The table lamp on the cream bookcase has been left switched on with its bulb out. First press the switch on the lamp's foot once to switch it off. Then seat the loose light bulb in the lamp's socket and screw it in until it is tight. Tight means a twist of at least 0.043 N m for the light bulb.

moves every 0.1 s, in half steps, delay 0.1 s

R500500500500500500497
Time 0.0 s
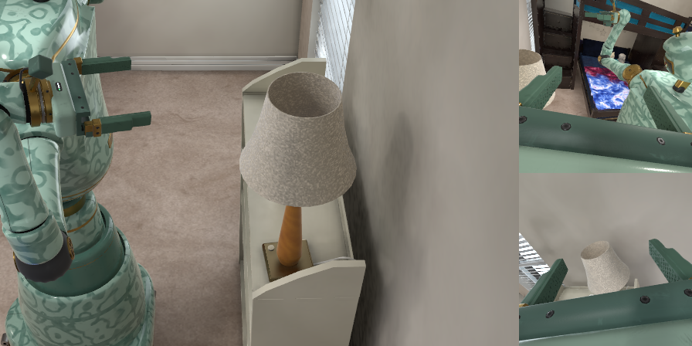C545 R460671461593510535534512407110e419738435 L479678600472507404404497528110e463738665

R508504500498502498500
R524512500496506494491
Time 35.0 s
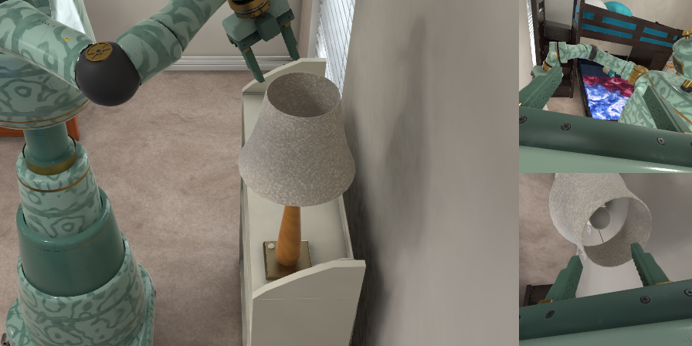C545 R513696512543590500577463551066e449663456 L479621600472507404404497528110e452672672

R482488500498492486500
R492492500
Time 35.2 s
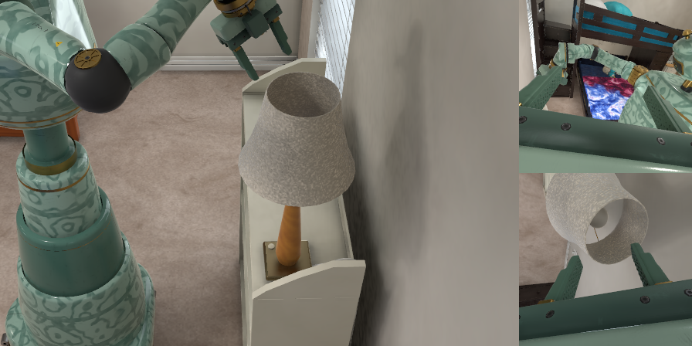C545 R511695512547588501574460553066e447663454 L478620599472507404404497528110e452672672

R498498500500498498500
hold
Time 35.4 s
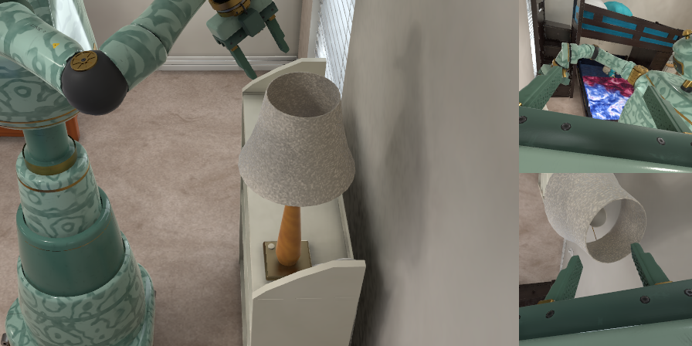C545 R511694512548588501574459554066e446663454 L479621600472507404404497528110e452672672

hold
R498498500
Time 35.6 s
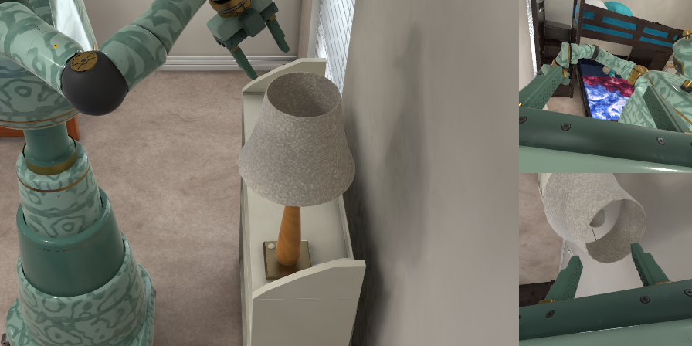C545 R511695512548588501574459554066e446663453 L479621600472507404404497528110e452672672

hold
hold
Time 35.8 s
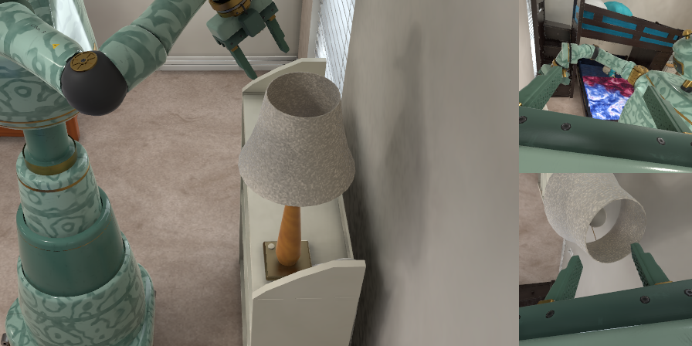C545 R511694512548588501574459554066e446663454 L479621600472507404404497528110e452672672

hold
hold
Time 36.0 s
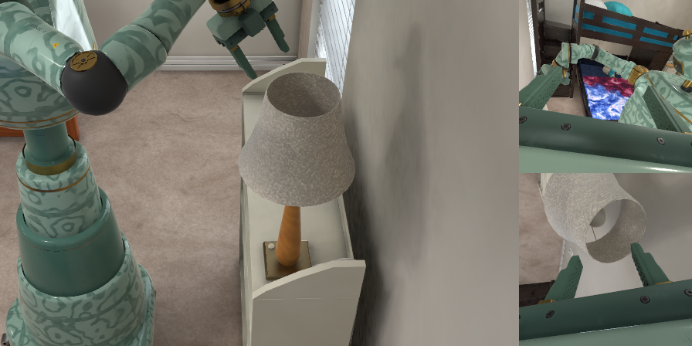C545 R511694512547588501574460554066e446663454 L479621600472507404404497528110e452672672

hold
hold
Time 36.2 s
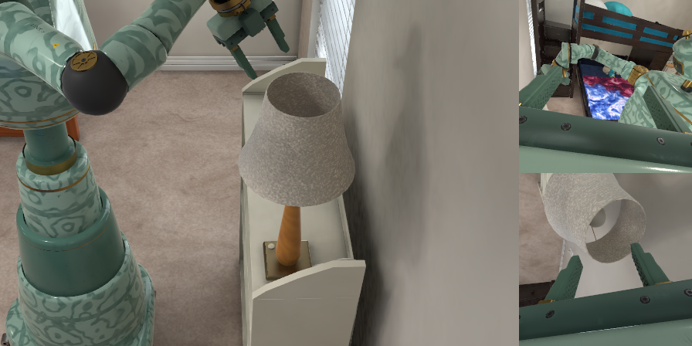C545 R511694512547588501574460554066e446663454 L479621600472507404404497528110e452672672

done
